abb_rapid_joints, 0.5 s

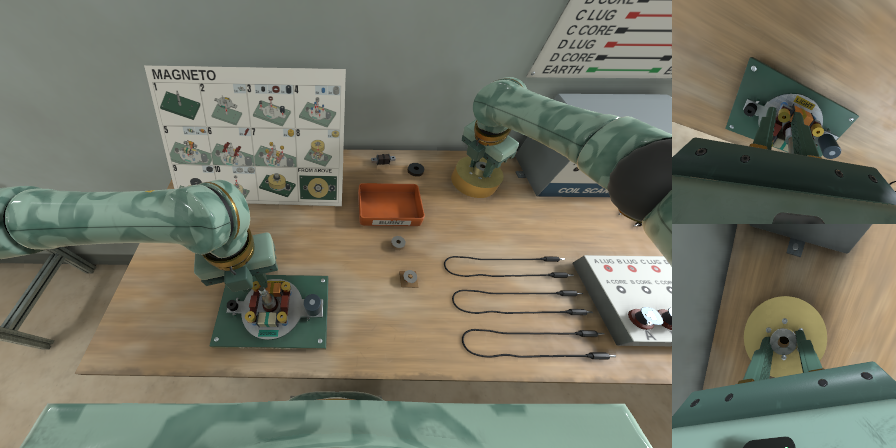R joints 83 28 -91 44 92 -87 -71, 655 -372 55, 16 -30 -94, -88 -48 0, 33. L joints 75 44 -91 131 101 -107 -45, 334 151 70, 1 0 -100, 24 -97 0, 23. Torso joints 333. Base. Head 0 55. Camera 140 0 538, 57 0 -82, 0 -100 0
T_ROB_R: MoveAbsJ [83.3,27.9,-91.2,44.1,91.7,-86.5,-71.2], vmax, fine, tool0;
T_ROB_R: g_MoveTo 32.8;
T_ROB_L: MoveAbsJ [74.9,43.9,-90.9,130.5,100.8,-106.5,-45.4], vmax, fine, tool0;
T_ROB_L: g_MoveTo 22.9;
Set_torso [332.9];
Set_base [0.0,0.0,0.0];
Set_head [0.0,55.1];

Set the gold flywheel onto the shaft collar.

T_ROB_R: MoveAbsJ [83.3,27.7,-91.2,43.7,91.8,-86.6,-71.2], vmax, fine, tool0;
T_ROB_R: g_MoveTo 0.0;
T_ROB_L: MoveAbsJ [78.7,43.6,-94.9,130.5,100.3,-102.9,17.8], vmax, fine, tool0;
